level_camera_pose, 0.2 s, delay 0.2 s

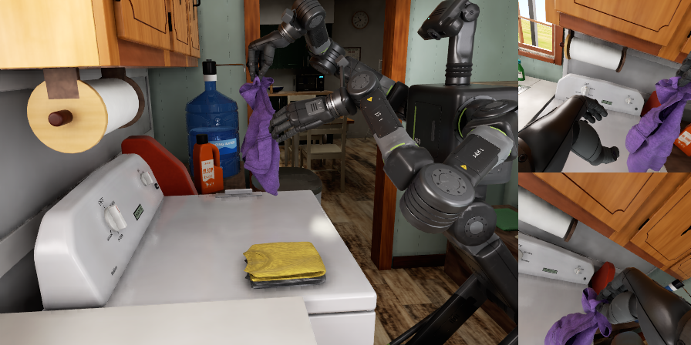R -8 28 1134, -23 97 7, -89 -23 39, 0, tips 15 39 124, 22 52 126, 3 50 125, -12 47 121, -27 49 110. L 69 152 988, -37 59 72, 92 10 39, 59, tips 15 -10 125, 21 -84 126, 4 -84 125, -12 -85 122, -27 -83 111. Base. Camera 1353, -1 26 96, 100 2 0
R498507533477597507411477539000t500500500i500500500m500500500r500500500l500500500 L517538497463559572592510539059t500500500i500500500m500500500r500500500l500500500 B500500500

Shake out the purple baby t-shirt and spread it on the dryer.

R497507533482598512420478556000t505536481i496478490m502491495 L518533501454549574586503551059l499496499
